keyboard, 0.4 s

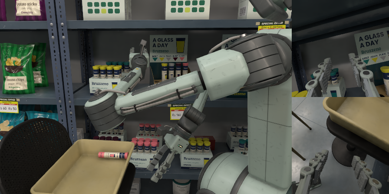R 27 462 688, -56 82 -12, -20 0 98, 55. L -36 64 1088, -5 -24 97, 100 1 5, 40. Camera 1028, 0 26 96, 100 0 0

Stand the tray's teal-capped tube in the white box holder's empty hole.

L> d6 f16 s88 e13
